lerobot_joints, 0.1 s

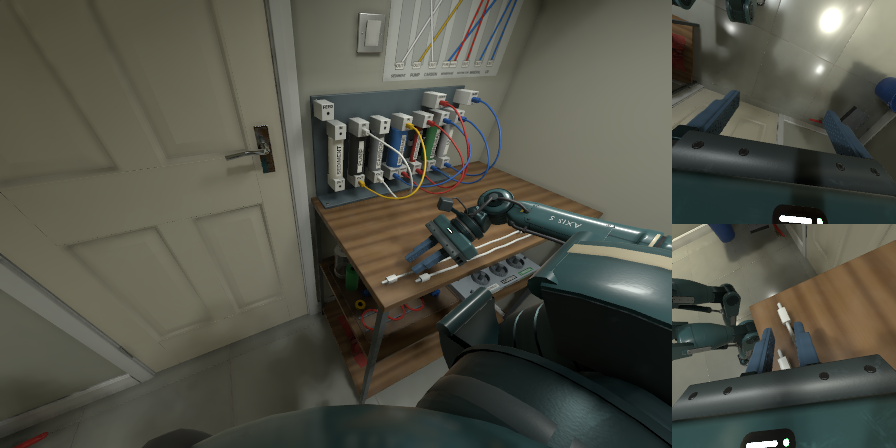R joints 108 115 -119 110 -53 68 -83, 299 -406 57, 29 68 -67, 92 -39 0, 27. L joints 153 89 -127 125 -73 110 -142, 301 378 210, 0 -1 -100, 1 100 -1, 110. Torso joints 318. Base. Head -34 38. Camera 101 -48 458, 65 -44 -61, -56 -83 0
{"right_j1.pos": 107.5, "right_j2.pos": 114.7, "right_j3.pos": -118.7, "right_j4.pos": 110.0, "right_j5.pos": -53.2, "right_j6.pos": 68.2, "right_j7.pos": -82.7, "right_grip.pos": 24, "left_j1.pos": 153.2, "left_j2.pos": 88.9, "left_j3.pos": -127.1, "left_j4.pos": 124.8, "left_j5.pos": -73.3, "left_j6.pos": 110.3, "left_j7.pos": -141.7, "left_grip.pos": 100, "t1.pos": 317.5, "forward.pos": 0.0, "left.pos": 0.0, "turn_left.pos": 0.0, "pan.pos": -33.9, "tilt.pos": 37.9}

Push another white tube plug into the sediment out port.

{"right_j1.pos": 107.5, "right_j2.pos": 114.5, "right_j3.pos": -119.0, "right_j4.pos": 110.2, "right_j5.pos": -53.3, "right_j6.pos": 67.7, "right_j7.pos": -82.5, "right_grip.pos": 24, "left_j1.pos": 153.2, "left_j2.pos": 88.8, "left_j3.pos": -127.1, "left_j4.pos": 124.8, "left_j5.pos": -73.3, "left_j6.pos": 110.3, "left_j7.pos": -141.7, "left_grip.pos": 100, "t1.pos": 317.5, "forward.pos": 0.1, "left.pos": 0.0, "turn_left.pos": 0.0, "pan.pos": -33.9, "tilt.pos": 37.9}
